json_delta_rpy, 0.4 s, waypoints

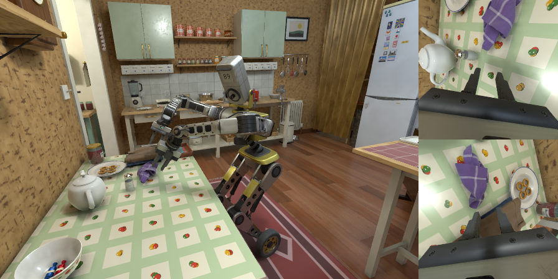R 554 -144 893, 52 3 -85, 80 -38 47, 36. L 602 102 861, 50 -31 -81, -81 16 -56, 35. Base. Camera 796 983 1268, -45 -84 -31, -87 48 -4

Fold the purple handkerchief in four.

{"right": {"position": {"x": 22.1, "y": 6.6, "z": 1.7}, "rotation": {"roll": -0.1, "pitch": -1.9, "yaw": 13.7}}, "left": {"position": {"x": 29.2, "y": -40.0, "z": -1.2}, "rotation": {"roll": 1.4, "pitch": -0.8, "yaw": 0.4}}, "base": {"forward": 0.0, "left": -0.1, "turn_left": 0.0}}
